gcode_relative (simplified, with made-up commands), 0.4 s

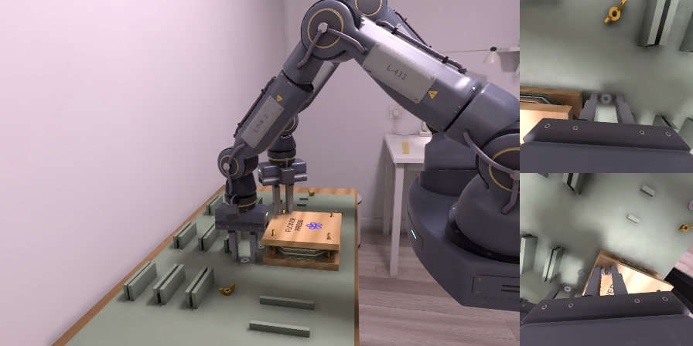R 466 -62 907, 0 0 -100, -87 -49 0, 18. L 533 70 841, 0 0 -100, 100 1 0, 32. Base. Camera 299 776 1252, 25 -93 -28, -97 -24 -5

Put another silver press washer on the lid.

T1 G91 G1 X-0.1 Y-0.2 Z-1.2 A0.0 B0.0 C0.0 S32.4
T2 G91 G1 X0.8 Y0.2 Z-0.1 A-0.1 B-0.1 C0.0 S0.1
